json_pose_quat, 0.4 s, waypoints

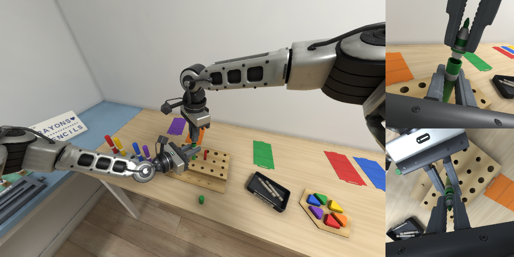R 460 30 191, -1 1 -100, 83 55 0, 11. L 465 23 128, 67 -73 -15, -74 -67 1, 17. Base. Head 5 40. Camera 125 7 515, 76 6 -64, 8 -100 0
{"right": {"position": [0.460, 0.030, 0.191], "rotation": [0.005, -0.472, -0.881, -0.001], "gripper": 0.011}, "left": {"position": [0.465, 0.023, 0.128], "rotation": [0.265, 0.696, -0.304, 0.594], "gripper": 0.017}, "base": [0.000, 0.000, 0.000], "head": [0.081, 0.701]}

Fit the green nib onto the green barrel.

{"right": {"position": [0.460, 0.030, 0.177], "rotation": [0.007, -0.473, -0.881, -0.002], "gripper": 0.000}, "left": {"position": [0.465, 0.023, 0.129], "gripper": 0.000}}
